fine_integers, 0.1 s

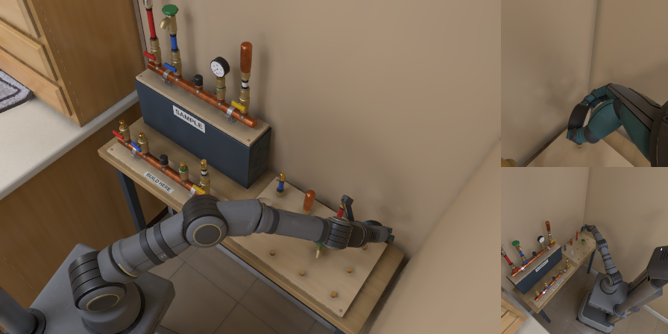R 508 -530 115, 65 6 -76, 9 -100 0, 45, tips 12 9 104, 18 66 105, 3 67 105. Base. Camera -172 -410 1105, 58 21 -78, 38 -92 4
50850,-53042,11526,-29170,-1336,-10824,4504,1207,893,10430,1815,6599,10502,312,6715,10502,0,0,0

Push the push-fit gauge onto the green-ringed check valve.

51148,-51427,17774,-29264,-954,-10861,3018,1430,3051,10142,1761,5216,10235,337,5893,10317,0,-5,2
